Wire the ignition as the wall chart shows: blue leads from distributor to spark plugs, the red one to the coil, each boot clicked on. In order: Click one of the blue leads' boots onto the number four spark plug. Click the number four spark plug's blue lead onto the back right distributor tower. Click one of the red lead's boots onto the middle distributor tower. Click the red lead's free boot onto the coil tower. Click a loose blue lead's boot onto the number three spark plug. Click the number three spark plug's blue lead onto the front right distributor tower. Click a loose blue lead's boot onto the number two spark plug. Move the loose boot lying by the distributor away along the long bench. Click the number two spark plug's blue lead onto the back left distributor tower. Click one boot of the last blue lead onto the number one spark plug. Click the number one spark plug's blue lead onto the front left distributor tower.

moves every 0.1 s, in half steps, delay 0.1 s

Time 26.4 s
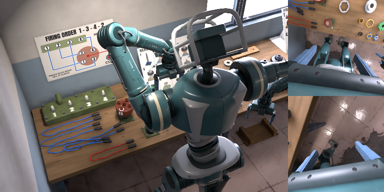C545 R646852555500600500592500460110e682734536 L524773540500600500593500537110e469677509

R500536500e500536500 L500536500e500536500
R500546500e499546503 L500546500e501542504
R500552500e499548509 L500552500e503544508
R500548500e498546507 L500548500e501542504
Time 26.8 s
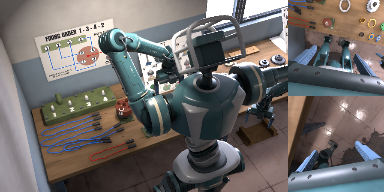C545 R646862556500600500592500460110e682744538 L524782540500600500593500537110e469686510

R502540499e500540500 L500540500e500540500
R500538500e501538497 L500538500e499540498
R500540500e500540500 L500540500e499540498
R500542500e500542500 L498540501e499542498
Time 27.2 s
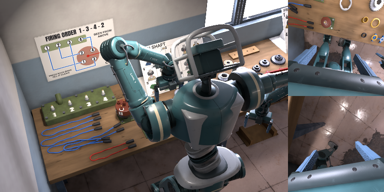C545 R646871555500600500592500460110e682752538 L524791540500600500593500537110e469695510

R500540500e499542498 L500540500e500542500
R500538500e499540498 L500540500e500542500
R500534500e502536495 L500534500e499540496
R500522500e503526490 L500522500e497532492
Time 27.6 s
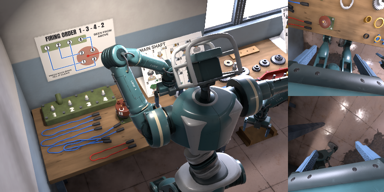C545 R646879555500600500592500460110e682761537 L524800540500600500593500537110e469704509

hold
hold
hold
L500502500
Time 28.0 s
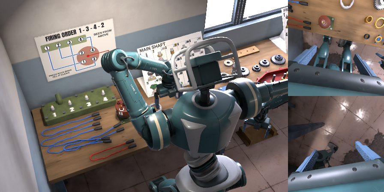C545 R646880555500600500592500460110e682762536 L524801540500600500593500537110e469706508

hold
L498496501500498500497
L492486503499496498500
L479472507499490496492
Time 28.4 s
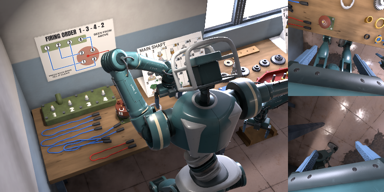C545 R646880555500600500592500460110e682762536 L523799540500600500592500538107e467706508

L456458513500482494500
L435454520499476490491
L418466526496474489500e421540453
L407482530497472491490e421552461
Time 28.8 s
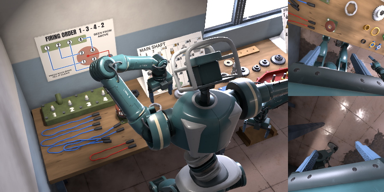C545 R646880555500600500592500460110e682762536 L511791544508600499585494553090e453711498

L401494532497472492500e423562465
L400500530499472490490e431562466
L400502530499472490500e439568470
L399502532497472491491e450562472
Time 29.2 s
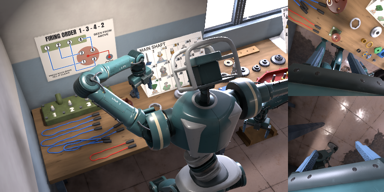C545 R646880555500600500592500460110e682762536 L490789551516599500571488569071e438725490

L399504532497472492500e461560477
L401502532497472492491e468552481
L399502532499472490500e478538486
L401502532499472490490e489522491
